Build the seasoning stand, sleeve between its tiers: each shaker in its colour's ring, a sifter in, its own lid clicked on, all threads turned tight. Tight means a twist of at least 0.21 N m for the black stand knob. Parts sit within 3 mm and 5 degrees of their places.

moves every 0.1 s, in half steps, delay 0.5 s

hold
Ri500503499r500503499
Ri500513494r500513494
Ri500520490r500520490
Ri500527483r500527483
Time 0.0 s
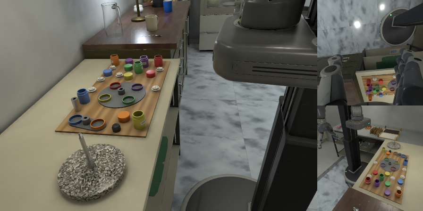C534 R591560507500600500466500406152t500408676i530590678m500590678r470590678e552430440

Ri500521485r500521485
Ri500513490r500513490
Ri500507494r500507494
hold
Ri500501499r500501499
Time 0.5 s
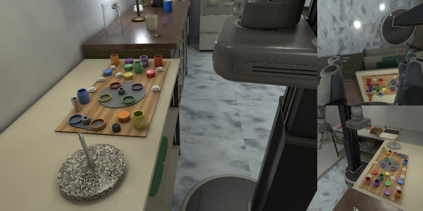C534 R591560507500600500466500406152t500408676i530606671m500590678r470606671e552430440

B500500496
B500500485
B500500471
R502500500 B500500457
R502500499 B500500446
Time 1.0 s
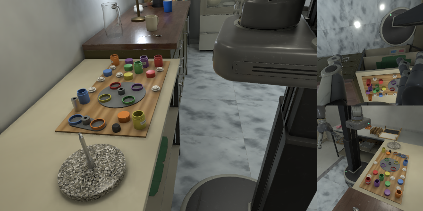C534 R591560507500600500466500406152t500407676i530625657m500590678r470625657e552430440

R502500499 B500500437
B500500430
B500500427
B500500428
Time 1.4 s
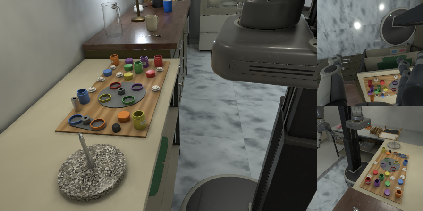C534 R598560506500600500460500408152t500407676i530625657m500590678r470625657e556430442

B500500431
B500500438
B500500447
B500500458
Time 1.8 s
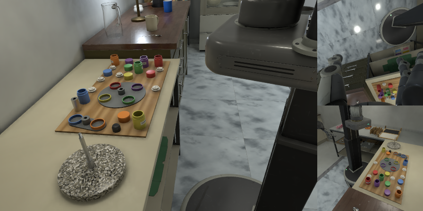C534 R619560501500600500445500416152t500407676i530625657m500590678r470625657e565430445

B500500472
B500500487
R498500501 B505500497
B515500500
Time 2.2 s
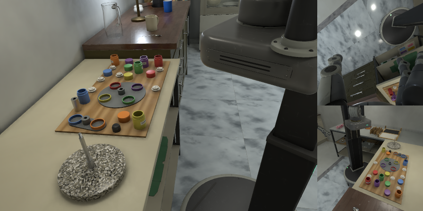C534 R644560489500600500428500431152t500407676i530625657m500590678r470625657e579430447

B522500500
B518500500
hold
hold
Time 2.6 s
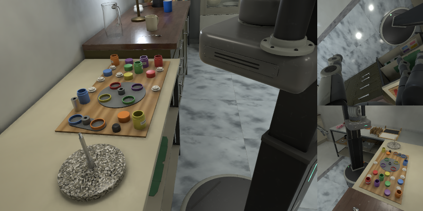C534 R651560484500600500423500437152t500407676i530625657m500590678r470625657e582430447

hold
hold
hold
hold
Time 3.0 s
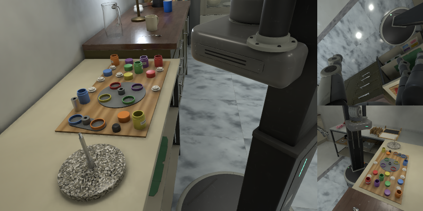C534 R645560491500600500423500436152t500407676i530625657m500590678r470625657e577430453

hold
hold
hold
R487490501500492500500t500507500m500493500
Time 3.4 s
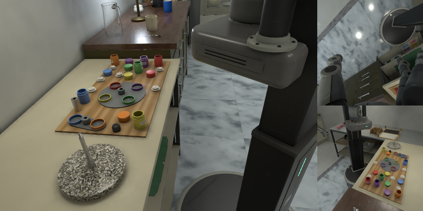C534 R646560490500600500423500437152t500407676i530625657m500590678r470625657e578430452

R469480499500484500500t500512500m500488500
R444480501500472500500t500511500m500489500
R423488502500460500500t500509499m500490499
R406504504500450500500t500507499m500490499
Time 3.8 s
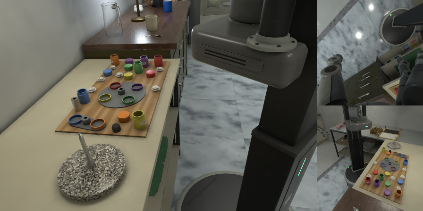C534 R646560490500600500423500437152t500407676i530625657m500590678r470625657e578430452

R397516501500446500500t500507500m500489500
R390522502500444500500t500507500m500488500
R390524502498442500500t500507500m500488500
R393524500498442501500t500508500m500488500
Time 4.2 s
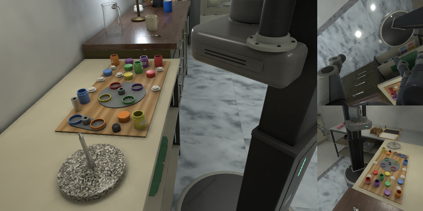C534 R639557490500600500431500428137t500418677i530625657m500579679r470625657e574427447

R393524500500442502500t500508499m500488500
R391524498500442502500t500508499m500488500
R389524497500442502500t500509500m500488500
R391524498500442502500t500509500m500488500
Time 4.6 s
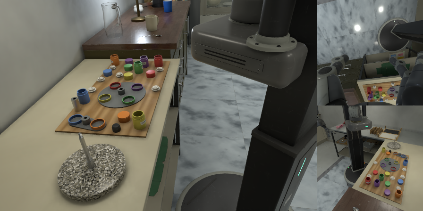C534 R617560491501600501466501406115t500426676i530625657m500565678r470625657e568422437

R392524496500444502500t500510500m500488500
R392524494501444502500t500510500m500495500
R392524494502442500500t500510500m500495500
R393524492500442500500t500512500m500496500
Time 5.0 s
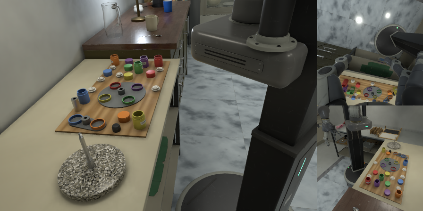C534 R593565491501600500510500401091t500436676i530625657m500550678r470625657e564421433

R393524492500442502500t500512500
R393524490500442502500t500512500e477510519
R394524488500444502500t500503500i500499501m500494499r500499501
R394524488501444502500t500509498i500494505m500483496r500494505
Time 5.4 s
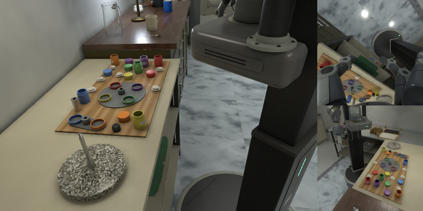C534 R566571490501600500557500418066t500447676i530625657m500537678r470625657e557421434

R392526486501442502500t500502500i500499500m500499500r500499500
R393524484500442502500t500503500i500502498m500507501r500502498
R393524484500442502500i500504497m500510502r500504497
R393524484500442502500
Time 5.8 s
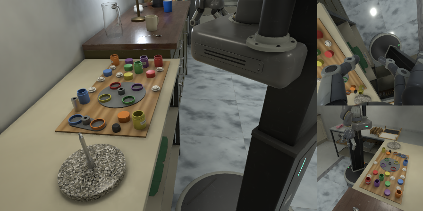C534 R546576488501600500584499446051t500459676i530625657m500534678r470625657e552423437

R393524482500442502500
R394524480500444502500
R396524478500444502500
R396524478500442502500
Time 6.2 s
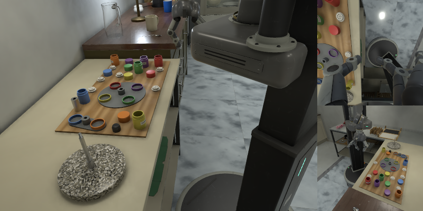C534 R522582485501600500599499487041t500464676i530623658m500529677r470623658e543426441

R396524478500442502500e454534520
R395524476500444502500e452538519
R395526476500444502500e449540516
R395528476501442502500e447544514
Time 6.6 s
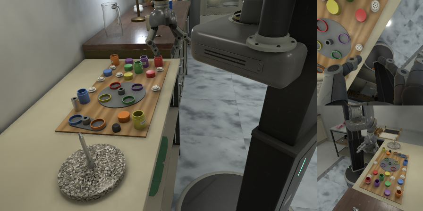C534 R495588481501600500593499537045t500464676i530625657m500533678r470625657e528434446

R399532475501444502500
R416538481500454502500
R434542484500464502500
R457536489500478502500
